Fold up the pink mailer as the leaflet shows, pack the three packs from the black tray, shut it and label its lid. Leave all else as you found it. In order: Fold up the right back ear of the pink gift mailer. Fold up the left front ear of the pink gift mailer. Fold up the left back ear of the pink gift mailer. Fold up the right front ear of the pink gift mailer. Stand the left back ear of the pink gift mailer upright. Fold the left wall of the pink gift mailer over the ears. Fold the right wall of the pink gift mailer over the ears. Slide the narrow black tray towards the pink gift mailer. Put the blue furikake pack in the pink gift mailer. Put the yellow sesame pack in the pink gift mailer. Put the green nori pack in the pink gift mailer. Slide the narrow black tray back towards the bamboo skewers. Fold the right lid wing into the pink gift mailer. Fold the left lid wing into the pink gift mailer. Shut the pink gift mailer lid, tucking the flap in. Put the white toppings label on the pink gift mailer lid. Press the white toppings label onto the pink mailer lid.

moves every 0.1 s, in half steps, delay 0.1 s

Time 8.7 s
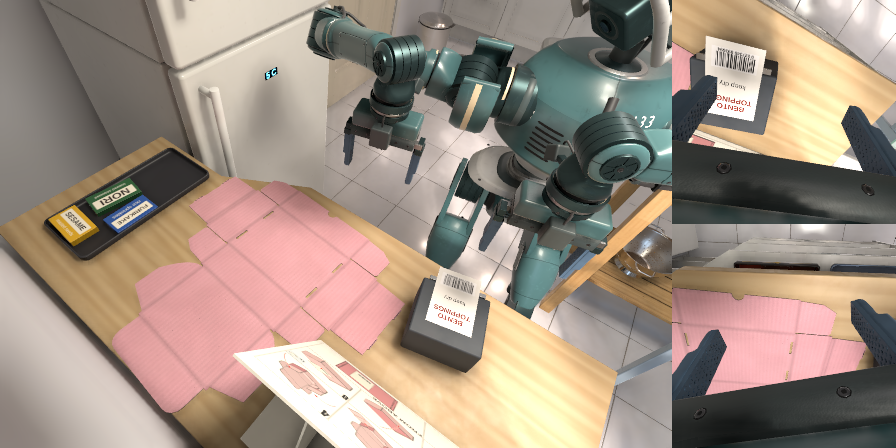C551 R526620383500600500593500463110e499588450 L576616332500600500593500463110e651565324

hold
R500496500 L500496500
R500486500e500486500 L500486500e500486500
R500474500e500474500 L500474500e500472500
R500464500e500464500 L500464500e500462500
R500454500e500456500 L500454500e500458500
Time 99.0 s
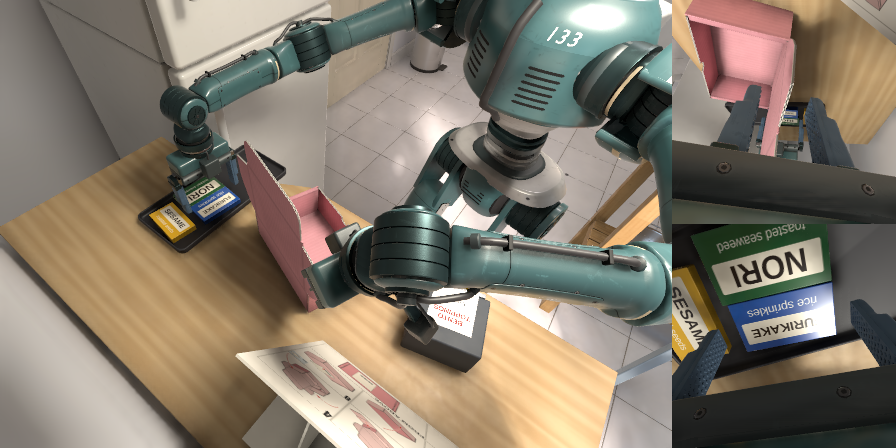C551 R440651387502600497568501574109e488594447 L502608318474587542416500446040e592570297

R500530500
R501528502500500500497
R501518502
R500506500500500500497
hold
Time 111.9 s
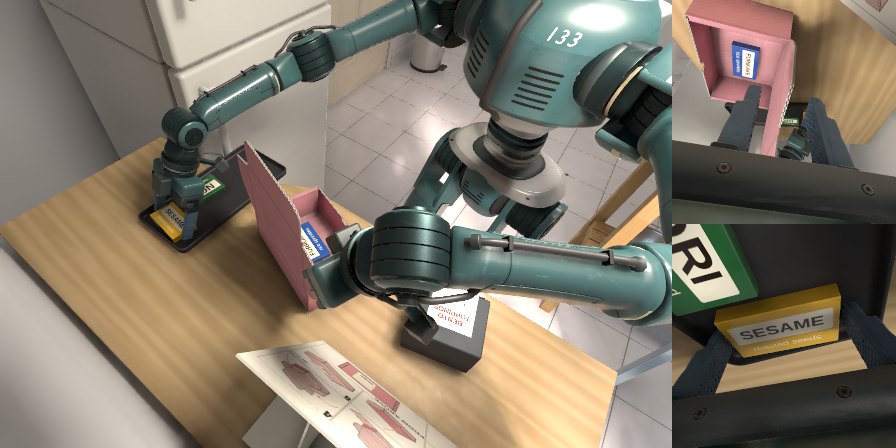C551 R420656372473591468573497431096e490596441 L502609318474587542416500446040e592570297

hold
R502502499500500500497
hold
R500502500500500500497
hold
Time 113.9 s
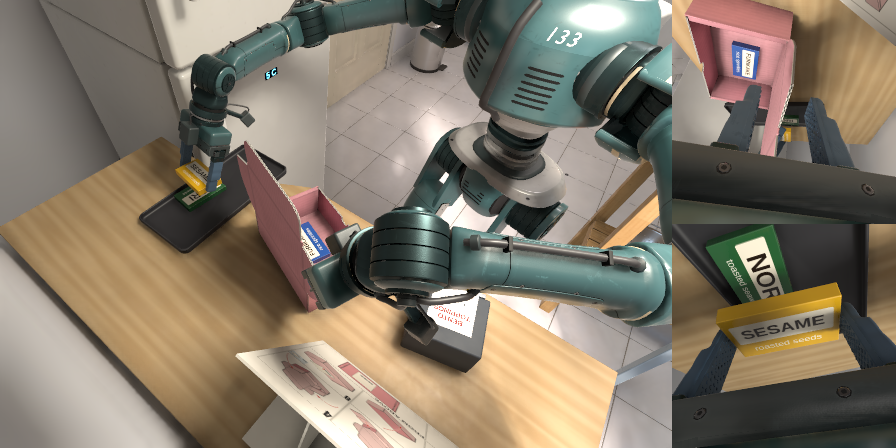C551 R435640394472591468571497430088e487594474 L502609318474587542416500446040e592570297

R615480537499514498497e521494571
R619482513499514498497e514494543
R614486481501514497497
R611488451502514499497
R601492427500514500497
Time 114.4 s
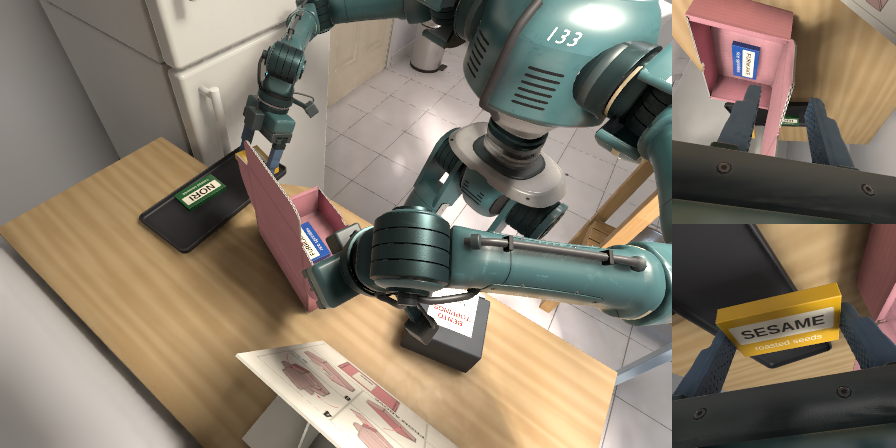C551 R466635398469591473561497421088e491593489 L502609318474587542416500446040e592570297

R589492411500514500497
R578494401499510498497
R570500394499504498497e500518377
R559514396e508512384
R547538407
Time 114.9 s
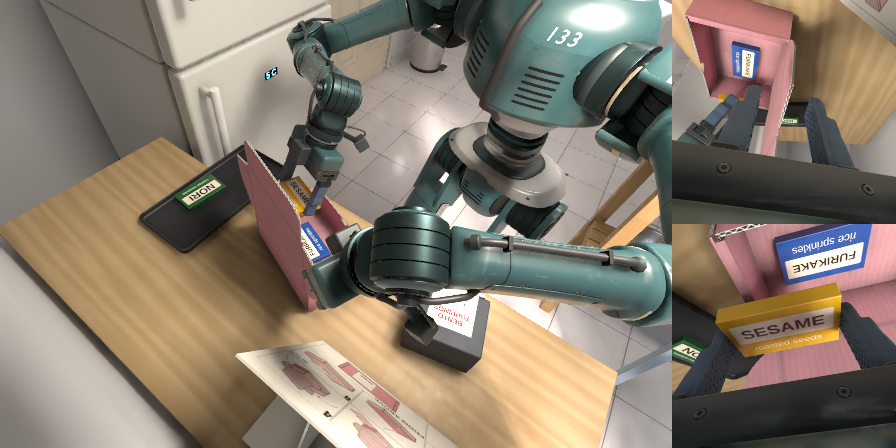C551 R488634373467591476554497416088e488600461 L502609318474587542416500446040e592570297

R528578444
R512598477
R502574496
R501540502501500502517
R501514502501500502500
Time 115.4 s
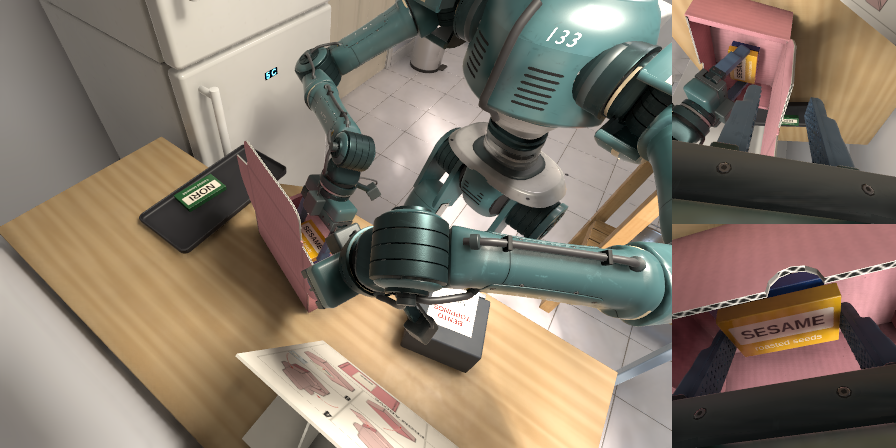C551 R494652362467591476553497416088e494609448 L502609318474587542416500446040e592570297

R500502500
hold
hold
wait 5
R498500501
hold
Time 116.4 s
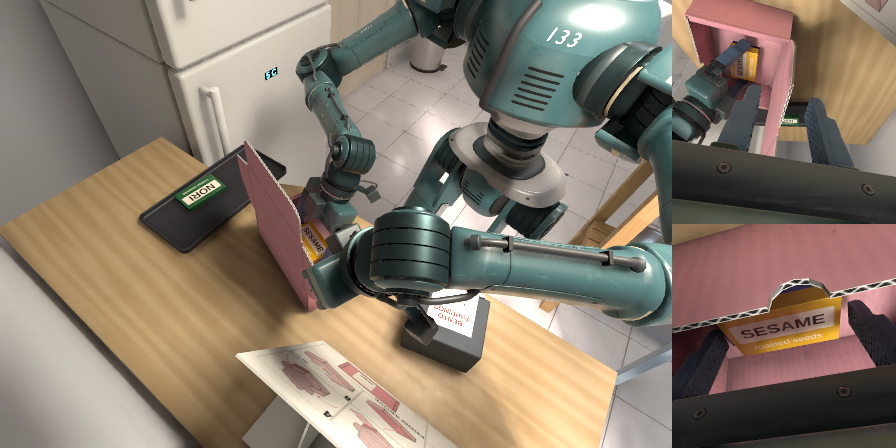C551 R494653362467591476553497416105e494609448 L502609318474587542416500446040e592570297

hold
hold
R503452498500500500505e489478493
R506404499e480458486
R504390511
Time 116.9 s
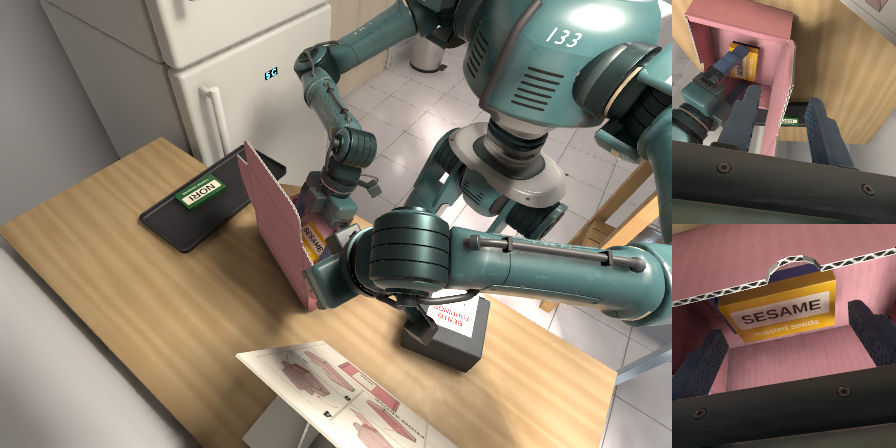C551 R494646362467591476554497416110e493607448 L502609318474587542416500446040e592570297

R495406531
R476446565503488498500
R460486593508472498500
R451508603515444498500
R448514600522418498500
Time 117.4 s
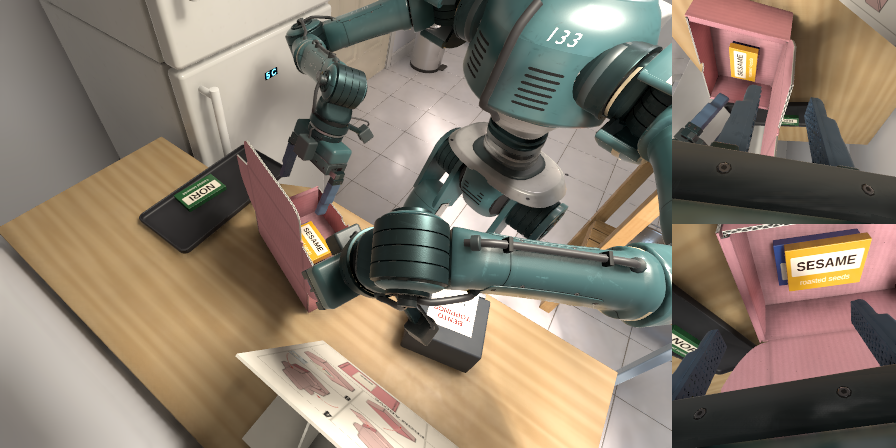C551 R488630378471592474567500426110e488599460 L502609318474587542416500446040e592570297

R443516592522410498500e504456609
R439514585522412498500e506452585
R430516574524412497500
R421516563524412497500
R411518538522410498500
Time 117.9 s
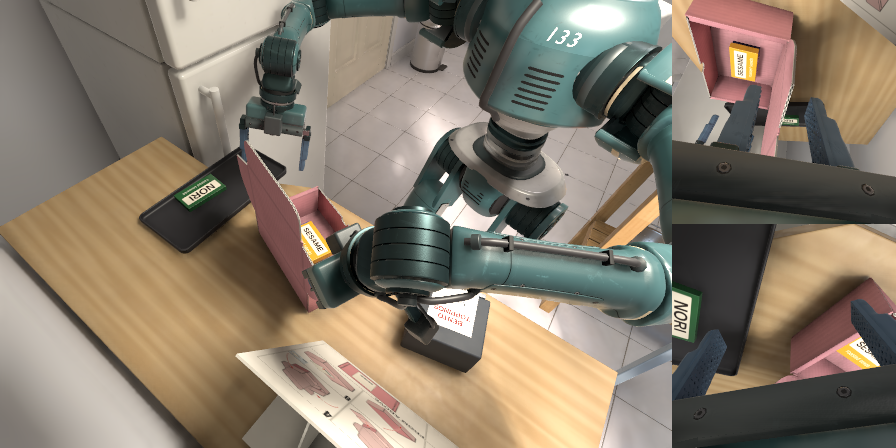C551 R471635401492597479600508501110e488588486 L502609318474587542416500446040e592570297

R402522511523410500500
R401522489521418500500
R403522478519430501500
R410520474514448501500
R422516474508472502500
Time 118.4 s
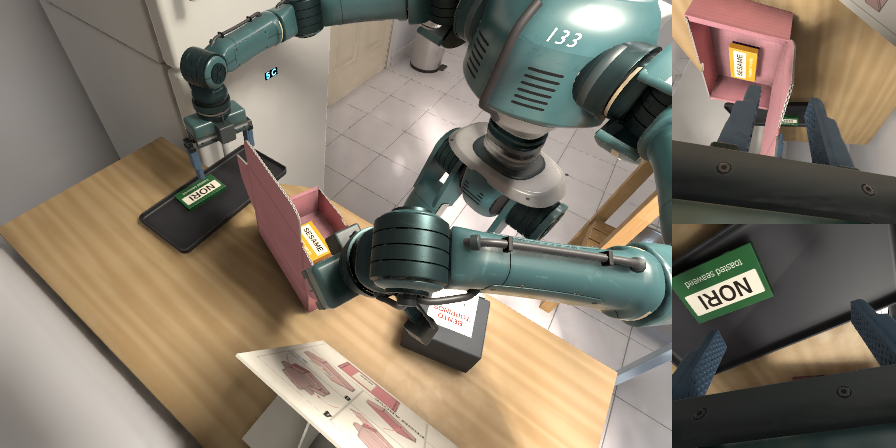C551 R444640401502600495573502569110e484587470 L502609318474587541416500446040e592570297

R431512478
R437512479
R461508486
hold
hold
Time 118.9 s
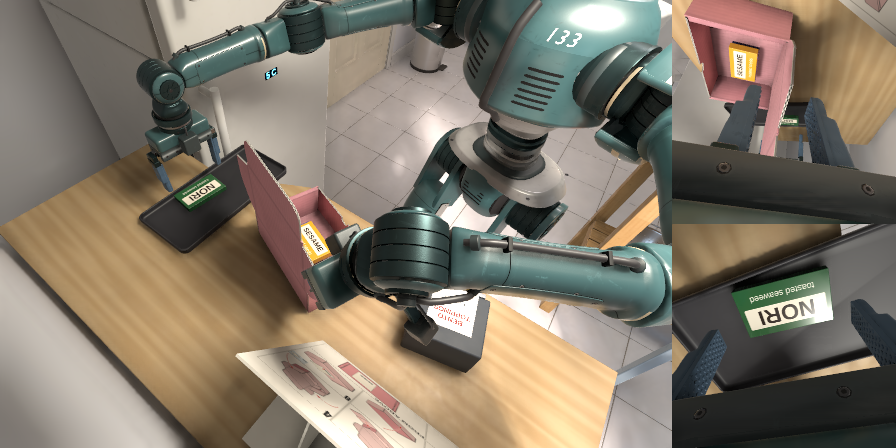C551 R429643396502600497567501574110e485584447 L502609318474587542416500446040e592570297

R500500500
R500504500
R503526498500498500500
R505552497500496500500
R503554498
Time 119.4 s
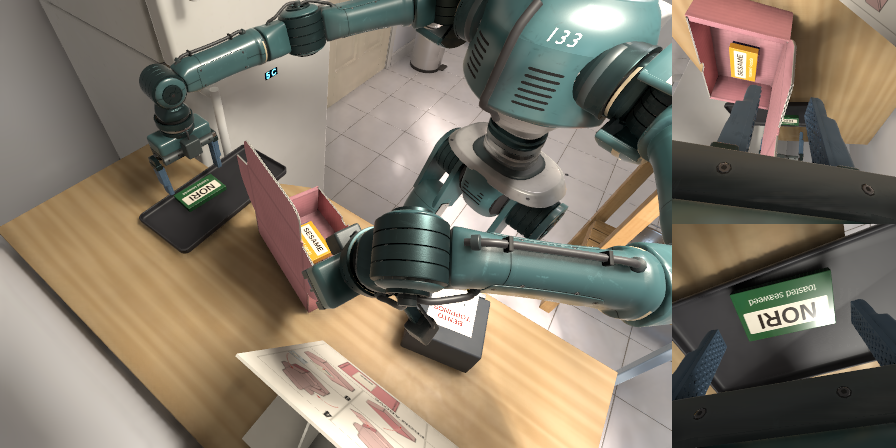C551 R429647396502600497567501574110e485586447 L502609318474587542416500446040e592570297

R502540499
R500532500
R501530502500500500497
R500518500
R500506500500500500497
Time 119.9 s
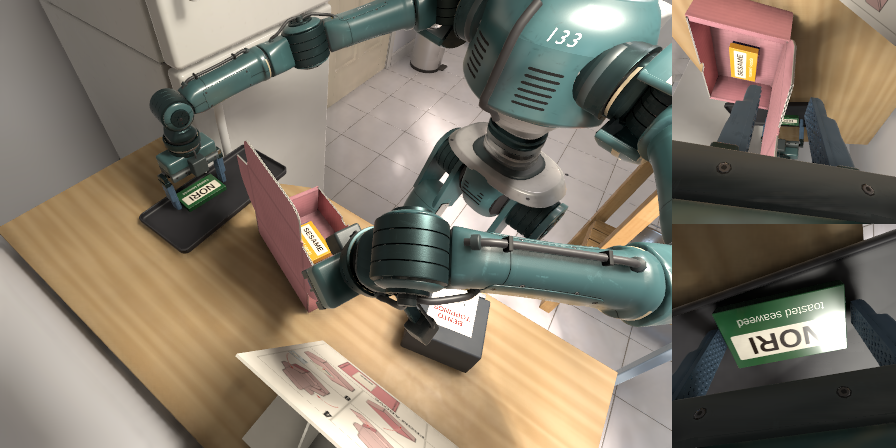C551 R430657396502600497566501575107e487591444 L502609318474587542416500446040e592570297

R500502500500500500497
hold
R500502500500500500497
hold
R500502500502500499497
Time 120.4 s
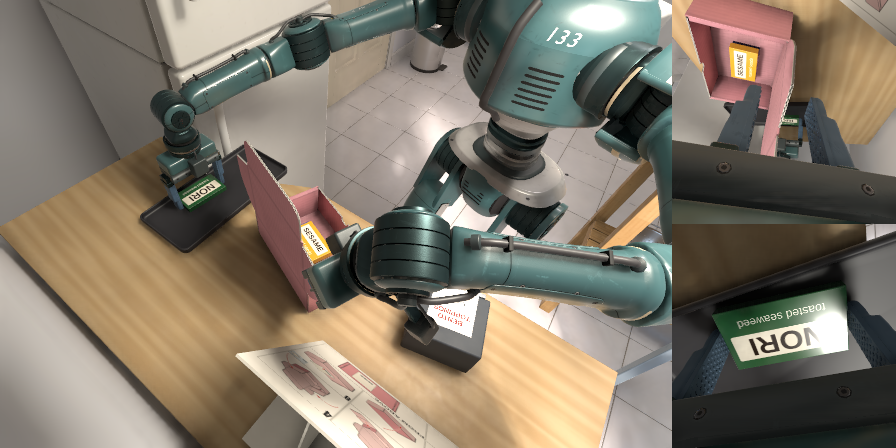C551 R430658396501600497566502575101e487591443 L502609318474587542416500446040e592570297

hold
R501502502500500500497
hold
R501502502502500499497
R500502500502500499497
